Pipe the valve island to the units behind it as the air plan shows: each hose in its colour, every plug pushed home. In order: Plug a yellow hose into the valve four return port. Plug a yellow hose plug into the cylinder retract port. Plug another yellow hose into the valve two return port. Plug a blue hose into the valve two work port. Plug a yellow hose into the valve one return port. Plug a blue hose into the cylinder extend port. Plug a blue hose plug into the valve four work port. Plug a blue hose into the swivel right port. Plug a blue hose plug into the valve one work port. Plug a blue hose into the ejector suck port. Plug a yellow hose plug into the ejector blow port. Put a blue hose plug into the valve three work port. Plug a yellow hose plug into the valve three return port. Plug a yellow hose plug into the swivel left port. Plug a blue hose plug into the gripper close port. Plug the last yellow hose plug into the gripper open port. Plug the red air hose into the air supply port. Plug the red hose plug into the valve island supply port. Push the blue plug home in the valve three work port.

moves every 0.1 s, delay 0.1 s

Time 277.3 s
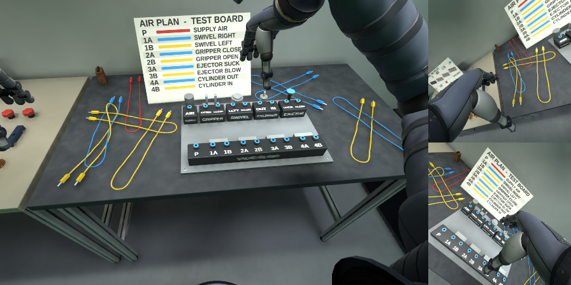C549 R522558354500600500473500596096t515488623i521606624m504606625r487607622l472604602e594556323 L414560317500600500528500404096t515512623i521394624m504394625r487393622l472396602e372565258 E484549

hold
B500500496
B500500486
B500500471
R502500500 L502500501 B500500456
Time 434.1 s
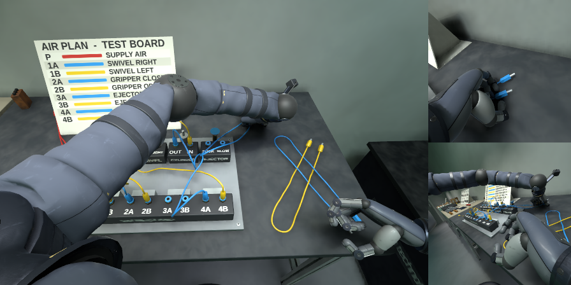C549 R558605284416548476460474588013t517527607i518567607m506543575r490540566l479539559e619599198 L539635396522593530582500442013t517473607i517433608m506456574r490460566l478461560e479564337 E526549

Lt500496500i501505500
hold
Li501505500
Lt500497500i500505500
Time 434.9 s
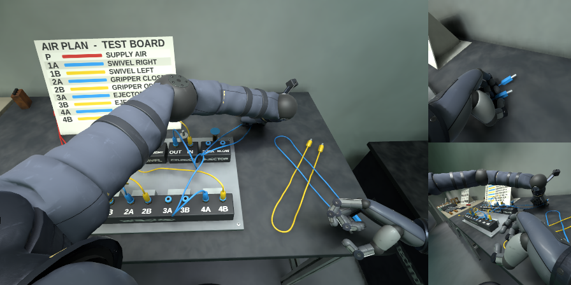C549 R558605284416548476460474588013t517527607i518567607m506543575r490540566l479539559e619599197 L538635396522593531582500442004t518468607i519441608m506456574r490460566l478461560e479564337 E526549

L501497500t500496498i500505497l500500499
L500494500t501489494i502512493m500500497r500499498l500500498
L499490500t502483490i504518489r500500497l501500497
L500485500t502483490i504517489m500500497r500500497
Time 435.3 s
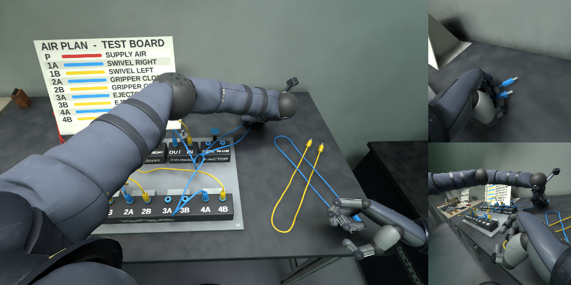C549 R558605284416548476460474588013t517527607i518567607m506543575r490540566l479539559e619599197 L539633396522593530582500442001t518466606i519443607m506456572r490460565l478461558e479563337 E526549

L500480500t502482489i504517489m500500497r500500497l501499498
L500471498499500499500t501487492i503513492m500500497r500500497l501499498
L501462495497499497500t501492495i502509495m500500497r500500497l500500498
L503452489493497493500t501493496m500500497r500500497l500500498
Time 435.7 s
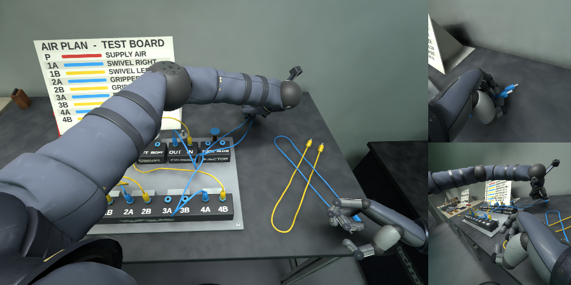C549 R558605284416548476460474588013t517527607i518567607m506543575r490540566l479539559e619599197 L539623395523593530582498442000t518465606i518443608m506456569r490460561l479460555e477558339 E526549

L504447483490496489500i502508495m500500497l500500498
L506445477487495485500t501490495i502510494m500500497r500499497l500499498
L506447473484493483500t501488494i502511493m500500497l500499498
L506451472481491481500t501486493i501513492m500499498
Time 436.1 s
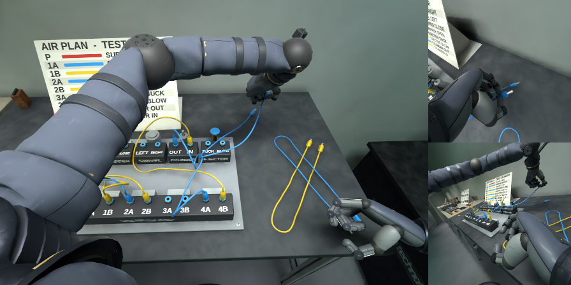C549 R558605284416548476460474588013t517527607i518567607m506543575r490540566l479539559e619599197 L541600387538591517583475450001t518466606i521444608m506456565r490460558l479459553e469547341 E526549

L505457471479490480500t502485491i500515490m500499498r499499499l500499499
L502466472479489480500t503483489i498515489l500499499
L499475474479488480500t503482489i501517489r499498499
L497482477478487481500
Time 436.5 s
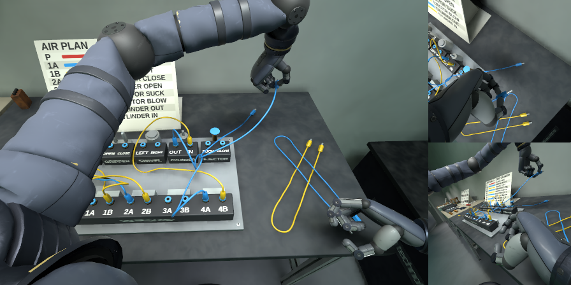C549 R558605284416548476460474588013t517527607i518567607m506543575r490540566l479539559e619599197 L544583374562579500576440475001t518465606i519444608m506455563r490459556l478458551e461543342 E526549

L494485479477486482500
L491486482477485483500
L488487485478484483500
L484487488479483484500
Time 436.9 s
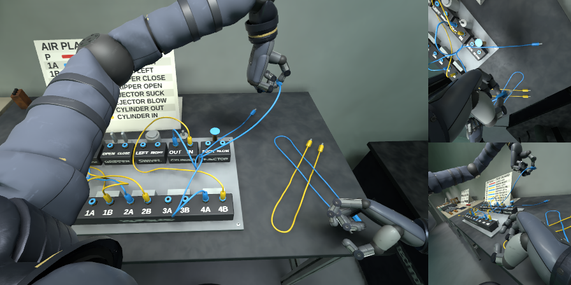C549 R558605284416548476460474588013t517527607i518567607m506543575r490540566l479539559e619599197 L542575365581558494559420513001t518465606i519444608m506455562r490457556l478458551e450548343 E526549

L480487491478483485500
L477488494478482485500
L474490496478482485500
L470491498479482486500
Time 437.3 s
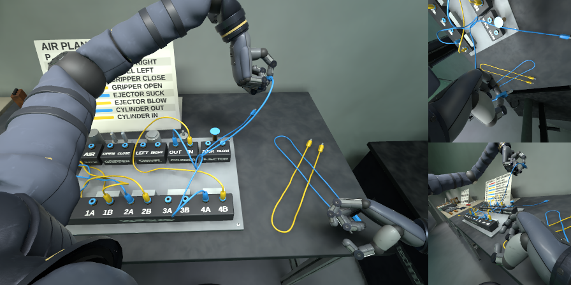C549 R558605284416548476460474588013t517527607i518567607m506543575r490540566l479539559e619599197 L534568362592538502532420550001t518465606i519444609m506455562r490457556l478458551e434555341 E526549

L466492500479481487500
L462494501479480487500
L459497501480480488500
L456501500480480489500e447502466
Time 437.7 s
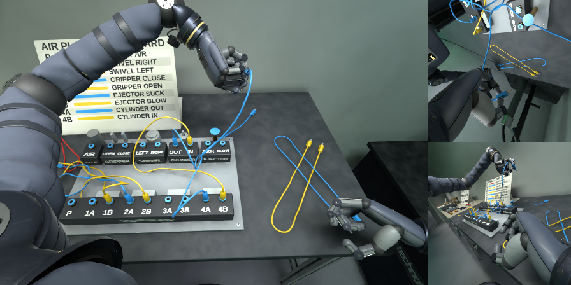C549 R558605284416548476460474588013t517527607i518567607m506543575r490540566l479539559e619599197 L518565363595523521498437577001t518465606i519444609m506455562r490457556l478458551e414561333 E526549

L453505499480479489500e446496459
L450509498481478490500t502484491i503516489
L447512496482478491500t502486492i503514490
L445516493482478492500t502491495i502510493r500499499
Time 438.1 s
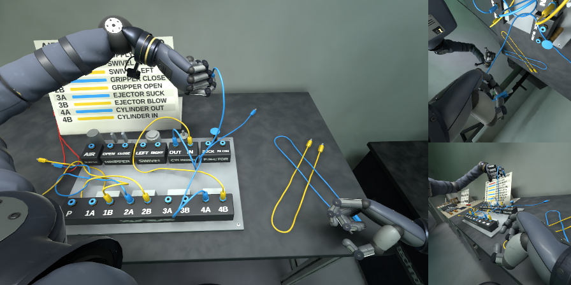C549 R558605284416548476460474588013t517527607i518567607m506543575r490540566l479539559e619599197 L497568363587518545463464586001t518465606i519444609m506455562r490457556l478458551e391560316 E526549

L445520490483478493500t502493496i502508494
L446524488485479495500e474461444
L449528486486480496500t501490495i501510493e484468451
L456535487488482496500t501489494i501512492
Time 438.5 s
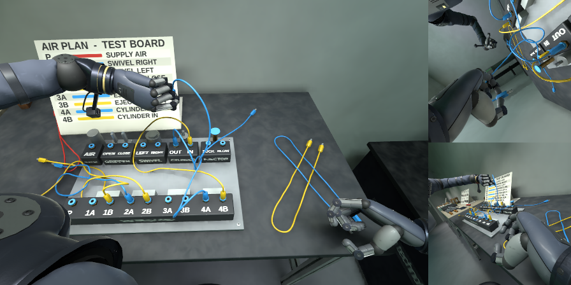C549 R558605284416548476460474588013t517527607i518567607m506543575r490540566l479539559e619599197 L473577360571524566435488575001t519466606i519444608m506455562r490457555l478458551e375544291 E526549

L464542488490485497500t502487493i502513491
L477544492494491498500t502485492i501515489
L489543497497496499500t502483491i500517488
L497539500t502482490
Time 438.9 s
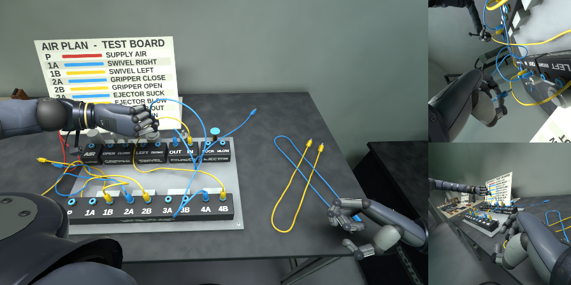C549 R558605284416548476460474588013t517527607i518567607m506543575r490540566l479539559e619599198 L459595356559530575421500562001t519466606i518444608m506455562r490457555l478458551e372539280 E526549

L500532500
L500522499
L500514499t501487493i502513491
L500507499t501492496i502509494m500499499l500500499
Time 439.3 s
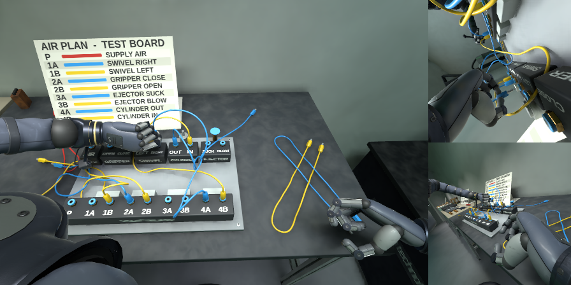C549 R558605284416548476460474588013t517527607i518567607m506543575r490540566l479539559e619599197 L459607355559530575421500562001t519465606i519444608m506455562r490457555l478458551e373543284 E526549

hold
Li500509494
Lm500501501l501500501
hold
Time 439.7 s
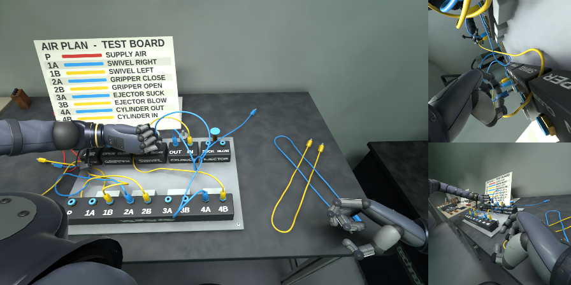C549 R558605284416548476460474588013t517527607i518567607m506543575r490540566l479539559e619599197 L459608355559531575421500562002t519466606i520444608m506454562r490457555l478458550e373544285 E526549

hold
hold
hold
L500500500500499501500
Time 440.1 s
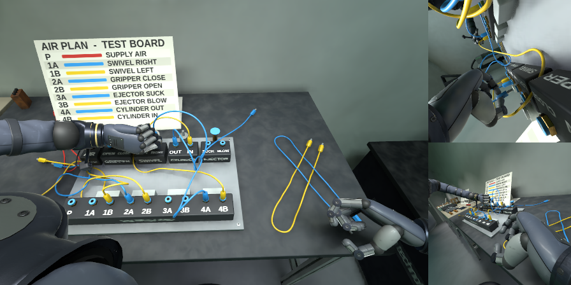C549 R558605284416548476460474588013t517527607i518567607m506543575r490540566l479539559e619599197 L459608355559531575421500562001t519466606i519444608m506455563r490456555l478458551e373544285 E526549

L501502501502499503500
L502503502503500504500
L502504502
L501505501501500501500
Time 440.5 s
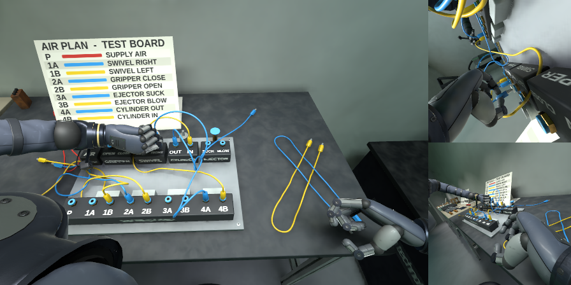C549 R558605284416548476460474588013t517527607i518567607m506543575r490540566l479539559e619599197 L459609356557531576421495561001t519466606i519444608m506455563r490456555l478458551e373544286 E526549

L500505500
L499505499
L498504497
L498503497
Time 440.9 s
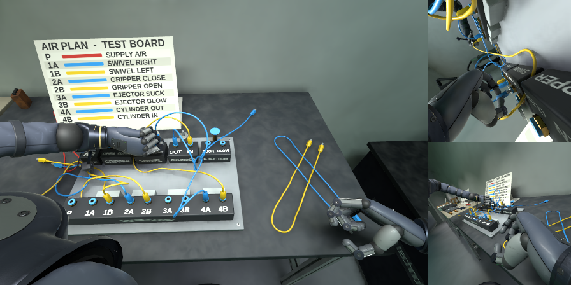C549 R558605284416548476460474588013t517527607i518567607m506543575r490540566l479539559e619599197 L459611356557531576421495561001t519466606i519444608m506455563r490456555l478458551e373545286 E526549

Lt501490495i502510494
L499502499t501488494i502511492
Lt502486493i503513491
Lt502485492i502515489
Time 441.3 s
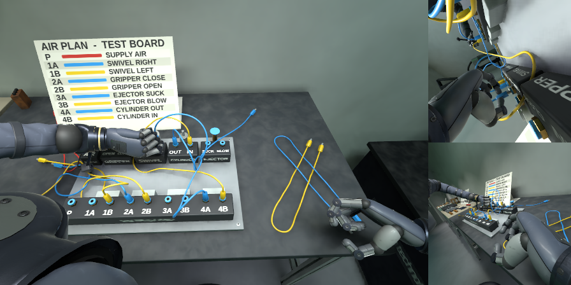C549 R558605284416548476460474588013t517527607i518567607m506543575r490540566l479539559e619599197 L459611355557531576421495561002t518466606i523443609m506455563r490456555l478458551e373545286 E526549

Lt502483490i499518486
Lt503484491i502516489
Lt503489494i503511493m500499499
hold
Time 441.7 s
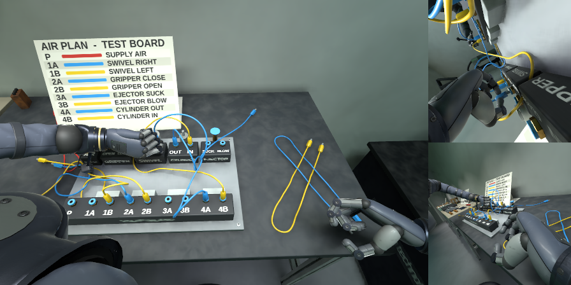C549 R558605284416548476460474588013t517527607i518567607m506543575r490540566l479539559e619599197 L459612355557531576421495561001t517466607i519444608m506455563r490456555l478458551e373545286 E526549

L500500499498500502500t503487493i503513491
L500502499495500504500t502491495i502509494
L500504499493500505500t502492496i502508495
L499505500493500505500t502490495i502510494m500501501
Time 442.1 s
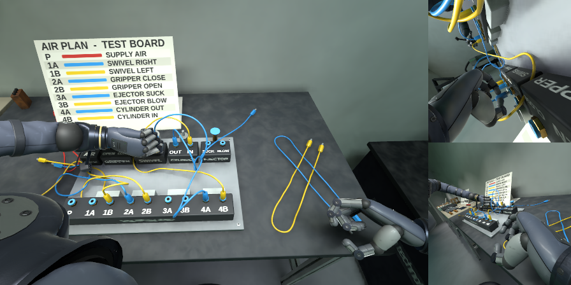C549 R558605284416548476460474588013t517527607i518567607m506543575r490540566l479539559e619599197 L459612355556536575421494561002t517466607i519444608m506454562r490456555l478458551e373544286 E526549

L499507500494499505500t503488494i502512493
L498509501494499504500t504486493i503513491
L498510501496499503500t505484491i503515489
L497510501t505483491i501518487
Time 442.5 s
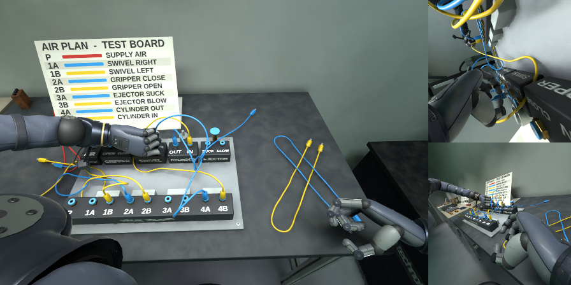C549 R558605284416548476460474588013t517527607i518567607m506543575r490540566l479539559e619599198 L459614355553545572421495561001t516466606i519443608m506455563r490456555l478458551e374543288 E526549

L498508500499500501500t505482490i504517488
L498508501
L498506501
hold
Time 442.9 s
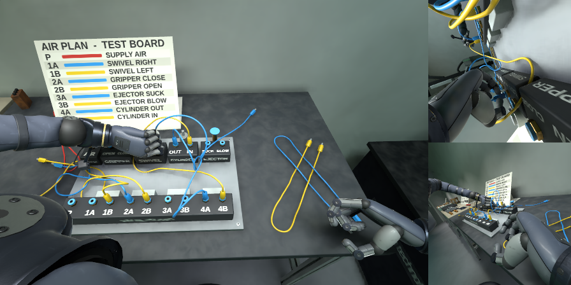C549 R558605284416548476460474588013t517527607i518567607m506543575r490540566l479539559e619599198 L459616355552546571421494561001t516466606i518443608m506455563r490456555l478458551e374544289 E526549

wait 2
L498503501
L498501501
L498500501
L498499500
hold
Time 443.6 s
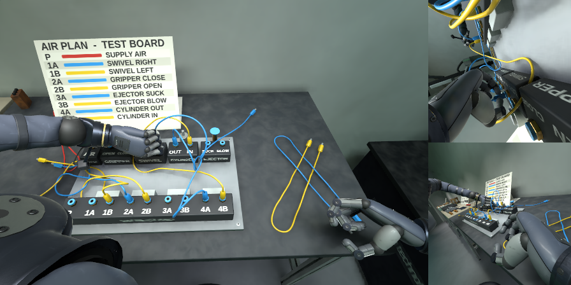C549 R558605284416548476460474588013t517527607i518567607m506543575r490540566l479539559e619599197 L459616355552547571421494561001t516466606i518443608m506455563r490456555l478458551e374543288 E526549

hold
L498498500
L498497500
Lt505482489
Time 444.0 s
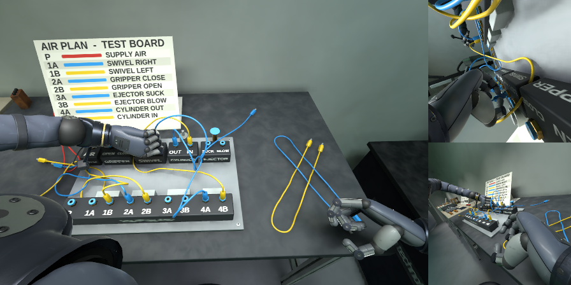C549 R558605284416548476460474588013t517527607i518567607m506543575r490540566l479539559e619599197 L459615355552547571421494561001t517465607i518443608m506455563r490456555l478458551e374543288 E526549

L499497500
hold
hold
L500500499
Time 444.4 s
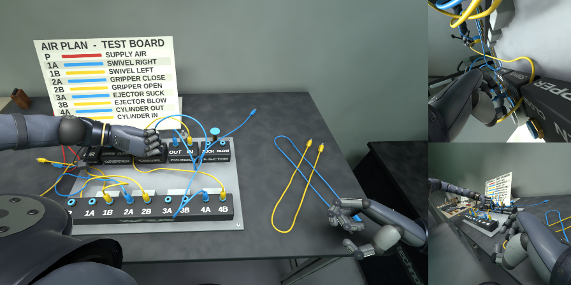C549 R558605284416548476460474588013t517527607i518567607m506543575r490540566l479539559e619599197 L459615355552547571421494561001t518465607i518443608m506455563r490456555l478458551e374543288 E526549

hold
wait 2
Lt503485491i503515490
Lt501493497i501507496
Lt500501500i500499500
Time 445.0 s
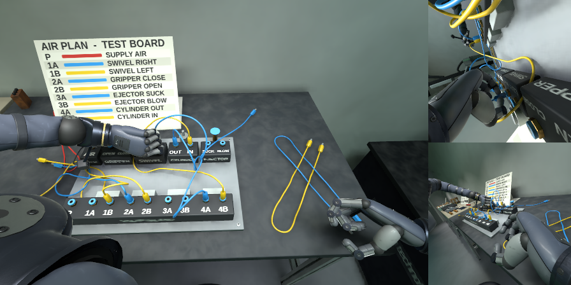C549 R558605284416548476460474588013t517527607i518567607m506543575r490540566l479539559e619599197 L459615355552546572421494561001t518465607i519443608m506455563r490456555l478458551e374543288 E526549

Lt500502500i500498500
Lt501504501i500497499
Lt500505501i499496500
Lt500507500i499492500m500501504r500502504l500502503
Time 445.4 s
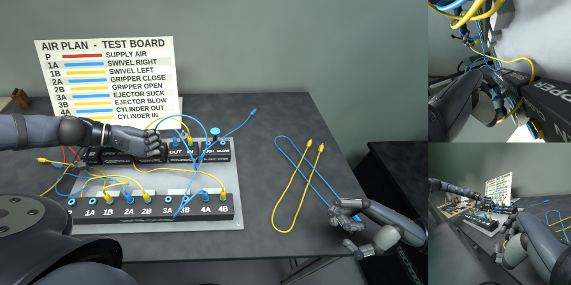C549 R558605284416548476460474588013t517527607i518567607m506543575r490540566l479539559e619599197 L459615355552547571421494561004t518468607i519442608m506455563r490456555l478458551e374543288 E526549

Lt499503499i499493500m500501506r500501503l500501503
Lm500500506r500502506l501502505
Lm500500506l500501504
L500499500m500500506r500500504l500500503
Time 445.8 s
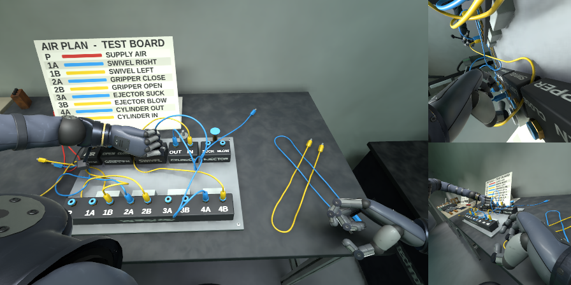C549 R558605284416548476460474588013t517527607i518567607m506543575r490540566l479539559e619599197 L459615355552547571421494561013t518473606i517434608m506456568r490458559l478459554e374543288 E526549

L496495496r500500503l500500502
L492489491
L489480486r500500502l501500501
L488471484r500500502l501500501
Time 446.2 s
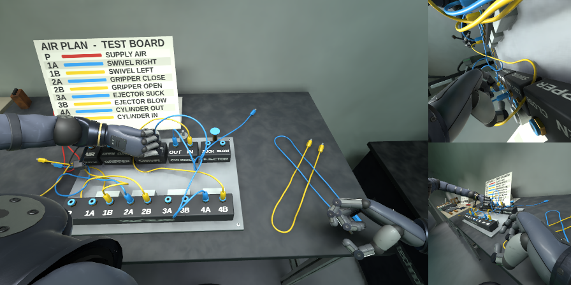C549 R558605284416548476460474588013t517527607i518567607m506543575r490540566l479539559e619599197 L457613353552547571421494561013t517473606i517433608m506456574r490459564l478460558e373541285 E526549

L491460487500501500500r500501501
L497450494501503501500r500501501l500501501
L505444502505509504500
L512444508509516506500
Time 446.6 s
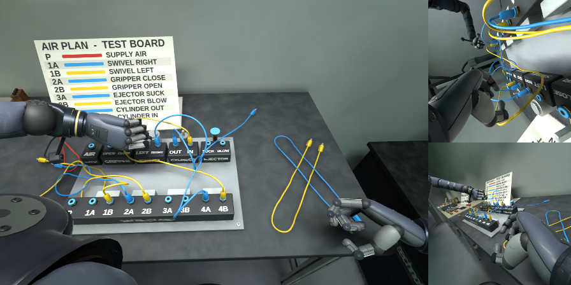C549 R558605284416548476460474588013t517527607i518567607m506543575r490540566l479539559e619599197 L454596348553547571422493562013t517472606i517433608m506456574r490460566l479460559e373530274 E526549

L516453512511521508500
L519466513513523509500t500501500
L521481514514524510500
L522493514514525510500
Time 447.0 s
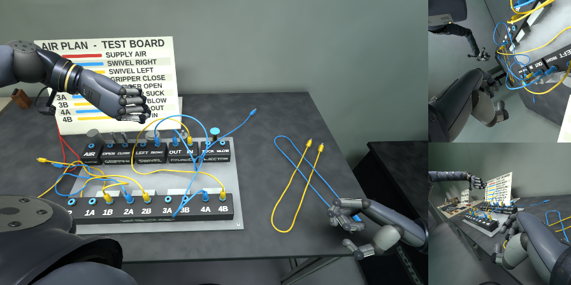C549 R558605284416548476460474588013t517527607i518567607m506543575r490540566l479539559e619599197 L460576352566543561445474579013t517472606i517433608m506456574r490460566l478461559e375527280 E526549

L522501514514524510500
L520505514514523510500
L519506515514522511500e525582551
L521507517514522512500e539571553
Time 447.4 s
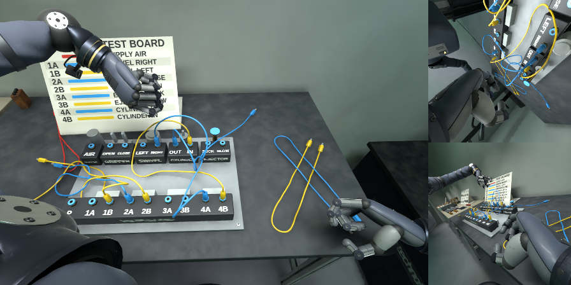C549 R558605284416548476460474588013t517527607i518567607m506543575r490540566l479539559e619599197 L470575357579544543481451585013t517473606i517433608m506456574r490460566l478461559e378547299 E526549

L525507517515522513500e548548551
L527508516515523514500e547526544
L527509517515523515500
L526509518516522515500e539497532
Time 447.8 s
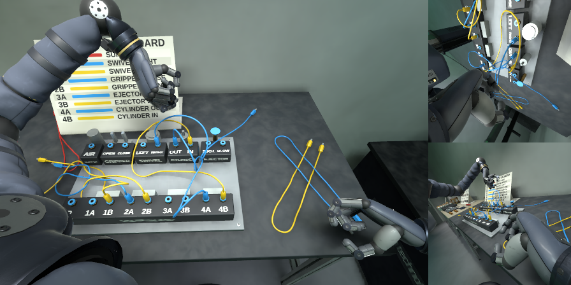C549 R558605284416548476460474588013t517527607i518567607m506543575r490540566l479539559e619599197 L480579363582552525519434573013t517473606i517433608m506456574r490460566l478461559e396569319 E526549

L525511519516522514500e532484526
L525512519516521515500e528478522
L526513520517521515500e529478520
L528514521518520515500e531482518
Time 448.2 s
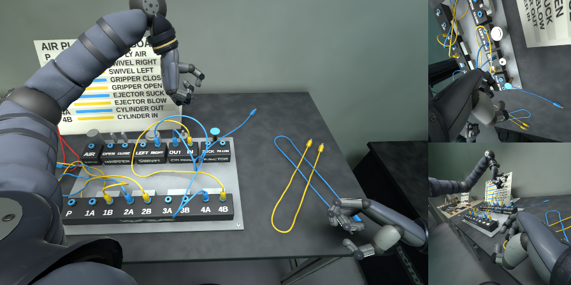C549 R558605284416548476460474588013t517527607i518567607m506543575r490540566l479539559e619599197 L490585371575565513554429545013t517473606i517433608m506456574r490460566l478461559e412565332 E526549

L528515521518519516500e533485516
L528516521519519516500e534488514
L529516521520518515500
L530518521520517515500
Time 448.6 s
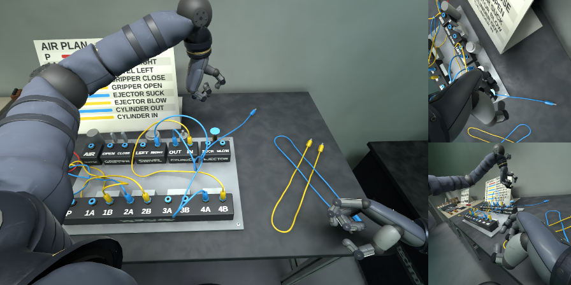C549 R558605284416548476460474588013t517527607i518567607m506543575r490540566l479539559e619599197 L502592380562578511578437507013t517473606i517433608m506456574r490460566l478461559e426559339 E526549

L531520520521516516500
L532521519522515516500
L533523517522515515500
L534524516523514514500
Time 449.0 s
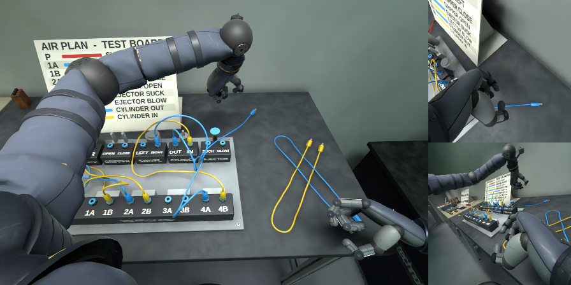C549 R558605284416548476460474588013t517527607i518567607m506543575r490540566l479539559e619599197 L515600390546586523587461471013t517473606i517433608m506456574r490460566l478461559e441558342 E526549

L532526514522512513500
L528527511520511511500
L521528508515508508500
L512529505510505505500
